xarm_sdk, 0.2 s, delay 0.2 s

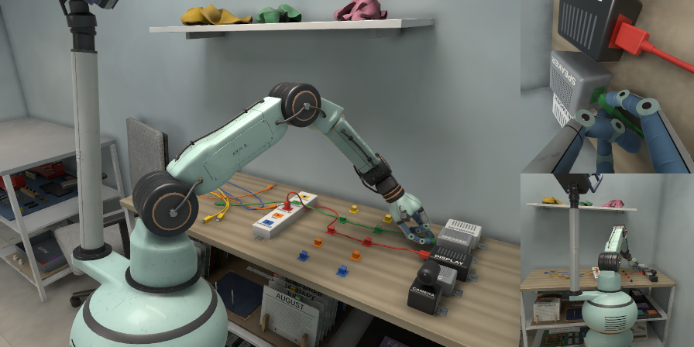R 544 -420 32, 12 -66 -74, 18 75 -63, 21, tips 0 29 101, 10 0 145, -17 4 148. Base. Camera -478 -604 622, 73 57 -37, 60 -80 -3
arm.set_servo_cartesian([543.6, -419.8, 32.3, -139.6, 12.3, 176.6])
arm.set_gripper_position(128)
arm.move_thumb(0.0, 28.6, 100.9)
arm.move_index(10.3, -0.2, 145.1)
arm.move_middle(-16.8, 3.9, 147.7)
base.move(0.0, 0.0, 0.0)

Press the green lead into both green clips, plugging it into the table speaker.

arm.set_servo_cartesian([542.8, -422.3, 32.4, -139.5, 15.0, 176.6])
arm.set_gripper_position(37)
arm.move_thumb(0.0, 28.5, 101.0)
arm.move_index(-5.6, -0.3, 137.4)
arm.move_middle(0.6, -0.2, 139.7)
base.move(0.0, -0.1, 0.0)
